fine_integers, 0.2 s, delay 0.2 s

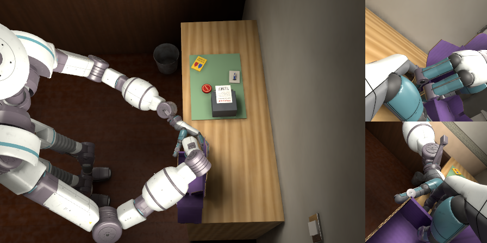R 693 -56 850, 9 5 -99, -19 98 3, 29, tips 22 34 153, 30 85 155, 6 80 155. L 692 -57 841, -2 -97 -23, -100 1 6, 119, tips 21 17 150, 30 -129 154, 6 -126 155. Base. Camera 687 -597 2393, -2 42 -91, 100 -2 -3
69325,-5580,85010,-2891,30351,650,2857,2163,3389,15304,3042,8538,15485,567,8033,15466,69183,-5723,84130,13878,-13424,10384,11900,2099,1749,15049,2992,-12890,15384,614,-12558,15488,0,0,0

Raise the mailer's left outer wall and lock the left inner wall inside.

69836,-5242,87523,198,30301,-1032,2346,2161,3740,15324,2967,8045,15477,562,7840,15469,69162,-5704,84034,13899,-13438,10357,10964,2161,40,15555,2982,-11979,15652,599,-11974,15496,0,-3,-1
